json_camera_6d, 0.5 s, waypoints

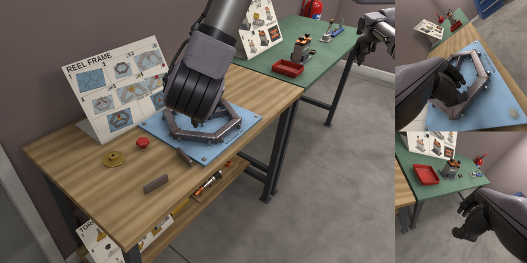R 672 -301 1201, 0 79 62, 18 -60 78, 36, tips 15 21 124, 23 73 125, 5 73 126, -11 40 66, -27 38 59. L 2 -33 1004, -1 78 62, -47 54 -70, 18, tips 15 -31 124, 22 -64 125, 5 -64 125, -11 -40 66, -27 -38 59. Base. Camera 1546, 1 -79 -62
{"right": {"position": [0.672, -0.301, 1.201], "rotation": [-0.984, -0.113, 0.141, 0.180, -0.605, 0.776], "gripper": 0.036, "thumb": [0.015, 0.021, 0.124], "index": [0.023, 0.073, 0.125], "middle": [0.005, 0.073, 0.126], "ring": [-0.011, 0.040, 0.066], "little": [-0.027, 0.038, 0.059]}, "left": {"position": [0.002, -0.033, 1.004], "rotation": [0.883, 0.298, -0.362, -0.469, 0.544, -0.696], "gripper": 0.018, "thumb": [0.015, -0.031, 0.124], "index": [0.022, -0.064, 0.125], "middle": [0.005, -0.064, 0.125], "ring": [-0.011, -0.040, 0.066], "little": [-0.027, -0.038, 0.059]}, "base": [0.000, 0.000, 0.000]}

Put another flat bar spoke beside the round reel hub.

{"right": {"position": [0.672, -0.302, 1.201], "rotation": [-0.984, -0.113, 0.141, 0.181, -0.605, 0.775], "gripper": 0.036, "thumb": [0.015, 0.021, 0.124], "index": [0.022, 0.072, 0.125], "middle": [0.005, 0.072, 0.126], "ring": [-0.011, 0.040, 0.066], "little": [-0.027, 0.038, 0.059]}, "left": {"position": [-0.036, 0.020, 0.957], "rotation": [0.660, 0.466, -0.590, -0.751, 0.402, -0.523], "gripper": 0.018, "thumb": [0.015, -0.031, 0.124], "index": [0.022, -0.064, 0.125], "middle": [0.005, -0.064, 0.125], "ring": [-0.011, -0.040, 0.066], "little": [-0.027, -0.038, 0.059]}, "base": [0.000, 0.000, 0.000]}
